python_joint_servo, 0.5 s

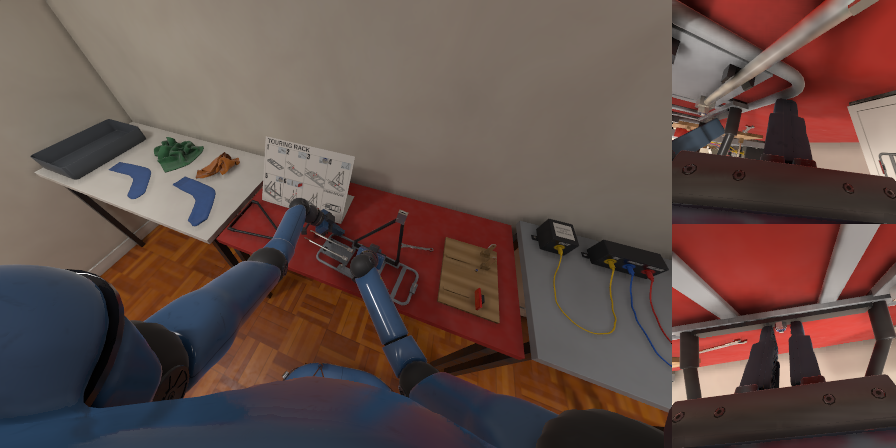R joints -29 9 86 -37 -64 55, 593 -66 33, 70 -23 -68, 32 95 0, 16. L joints 3 40 37 46 -75 -94, 669 88 28, 14 -69 -71, 98 18 1, 0. Torso joints 645. Base. Camera 102 12 805, 61 10 -78, 17 -99 0
right.servo_j([-0.513, 0.153, 1.495, -0.654, -1.117, 0.967])
right.gripper.move(0.016)
left.servo_j([0.047, 0.692, 0.653, 0.803, -1.310, -1.640])
left.gripper.move(0.000)
torso.move(0.645)
base.move(0.000, 0.000, 0.000)

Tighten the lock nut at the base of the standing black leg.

right.servo_j([-0.287, 0.041, 1.629, -0.014, -0.844, 0.019])
right.gripper.move(0.000)
left.servo_j([0.046, 0.700, 0.624, 0.797, -1.296, -1.648])
